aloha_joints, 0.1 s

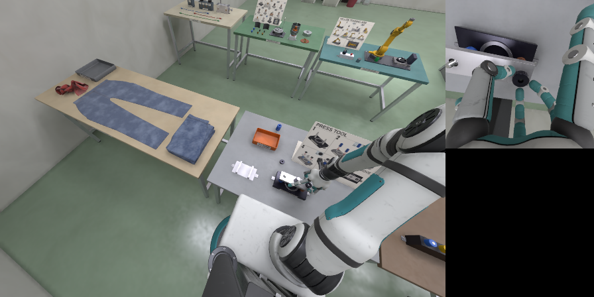R joints 18 35 127 1 18 115, 440 -118 968, 0 0 -100, -68 -73 0, 38, tips 0 -27 146, 111 -36 131, 16 22 147, -16 22 147, -113 -37 129. Torso joints 860. Base. Camera 4 215 1791, 46 22 -86, 42 -91 0
[0.307, 0.616, 2.211, 0.014, 0.316, 1.998, 0.24, 0.000, -0.027, 0.146, 0.111, -0.036, 0.131, 0.016, 0.022, 0.147, -0.016, 0.022, 0.147, -0.113, -0.037, 0.129, 0.860, 0.000, 0.000, 0.000]

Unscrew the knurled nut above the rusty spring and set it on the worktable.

[0.307, 0.619, 2.211, 0.015, 0.312, 2.460, 0.24, 0.000, -0.027, 0.146, 0.114, -0.037, 0.128, 0.016, 0.022, 0.147, -0.016, 0.021, 0.147, -0.113, -0.037, 0.130, 0.860, 0.000, 0.000, 0.000]
